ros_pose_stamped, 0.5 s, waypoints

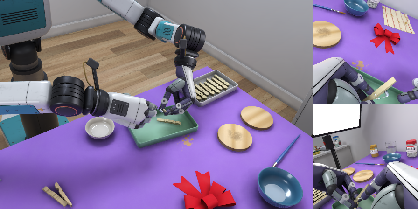R 629 145 854, -23 78 -59, 91 38 15, 3, tips 15 32 122, 16 63 122, 6 37 87, -9 31 78, -18 32 70. L 638 202 820, -6 -83 -56, -84 -27 47, 3, tips 14 -38 123, 23 -56 122, 5 -56 123, -8 -29 64, -17 -31 56. Camera 1066 -221 1357, -56 51 -66, 61 79 9
right_pose: {position: {x: 0.6290, y: 0.1445, z: 0.8541}, orientation: {x: -0.466, y: -0.760, z: -0.304, w: 0.337}}
right_gripper: {position: 0.0032}
right_thumb: {thumb_x: 0.0150, thumb_y: 0.0320, thumb_z: 0.1216}
right_index: {index_x: 0.0157, index_y: 0.0634, index_z: 0.1224}
right_middle: {middle_x: 0.0057, middle_y: 0.0369, middle_z: 0.0870}
right_ring: {ring_x: -0.0088, ring_y: 0.0313, ring_z: 0.0783}
right_little: {little_x: -0.0181, little_y: 0.0322, little_z: 0.0699}
left_pose: {position: {x: 0.6380, y: 0.2020, z: 0.8203}, orientation: {x: 0.769, y: -0.435, z: 0.203, w: 0.422}}
left_gripper: {position: 0.0031}
left_thumb: {thumb_x: 0.0138, thumb_y: -0.0380, thumb_z: 0.1225}
left_index: {index_x: 0.0232, index_y: -0.0562, index_z: 0.1215}
left_middle: {middle_x: 0.0050, middle_y: -0.0560, middle_z: 0.1227}
left_ring: {ring_x: -0.0080, ring_y: -0.0291, ring_z: 0.0639}
left_little: {little_x: -0.0172, little_y: -0.0314, little_z: 0.0560}

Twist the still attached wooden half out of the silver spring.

right_pose: {position: {x: 0.6299, y: 0.1499, z: 0.8507}, orientation: {x: -0.419, y: -0.816, z: -0.352, w: 0.186}}
right_gripper: {position: 0.0031}
right_thumb: {thumb_x: 0.0151, thumb_y: 0.0320, thumb_z: 0.1216}
right_index: {index_x: 0.0157, index_y: 0.0637, index_z: 0.1223}
right_middle: {middle_x: 0.0057, middle_y: 0.0368, middle_z: 0.0869}
right_ring: {ring_x: -0.0089, ring_y: 0.0311, ring_z: 0.0777}
right_little: {little_x: -0.0177, little_y: 0.0325, little_z: 0.0706}
left_pose: {position: {x: 0.6325, y: 0.2014, z: 0.8150}, orientation: {x: 0.808, y: -0.342, z: 0.126, w: 0.463}}
left_gripper: {position: 0.0000}
left_thumb: {thumb_x: 0.0176, thumb_y: -0.0728, thumb_z: 0.1027}
left_index: {index_x: 0.0213, index_y: -0.0437, index_z: 0.1176}
left_middle: {middle_x: 0.0050, middle_y: -0.0360, middle_z: 0.1115}
left_ring: {ring_x: -0.0082, ring_y: -0.0293, ring_z: 0.0625}
left_little: {little_x: -0.0167, little_y: -0.0314, little_z: 0.0568}
